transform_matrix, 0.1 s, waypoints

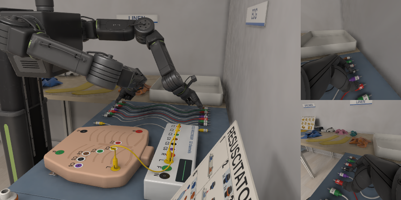R 267 187 70, -62 0 -79, 1 100 -1, 19, tips 13 17 104, 12 62 106, 5 37 62, -8 34 56, -18 33 50. L 654 200 64, 65 -3 -76, 1 -100 5, 19, tips 13 -17 105, 13 -62 105, 6 -36 62, -9 -34 55, -18 -33 50. Base. Camera 662 -892 431, -21 93 -30, 98 22 0
right matrix: -0.786 0.006 -0.618 0.267 0.009 1.000 -0.002 0.187 0.618 -0.007 -0.786 0.070; gripper: 0.019; thumb: 0.013 0.017 0.104; index: 0.012 0.062 0.106; middle: 0.005 0.037 0.062; ring: -0.008 0.034 0.056; little: -0.018 0.033 0.050
left matrix: 0.764 0.014 0.645 0.654 0.041 -0.999 -0.026 0.200 0.644 0.046 -0.764 0.064; gripper: 0.019; thumb: 0.013 -0.017 0.105; index: 0.013 -0.062 0.105; middle: 0.006 -0.036 0.062; ring: -0.009 -0.034 0.055; little: -0.018 -0.033 0.050
base: 0.000 0.000 0.000

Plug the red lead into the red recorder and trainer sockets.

right matrix: -0.759 0.006 -0.651 0.253 0.005 1.000 0.004 0.194 0.651 0.000 -0.759 0.040; middle: 0.005 0.036 0.061; ring: -0.008 0.034 0.054; little: -0.018 0.033 0.049
left matrix: 0.755 -0.028 0.655 0.651 -0.020 -1.000 -0.019 0.193 0.655 0.001 -0.755 0.040; gripper: 0.020; ring: -0.009 -0.034 0.056; little: -0.018 -0.033 0.049
base: 0.000 -0.001 -0.001
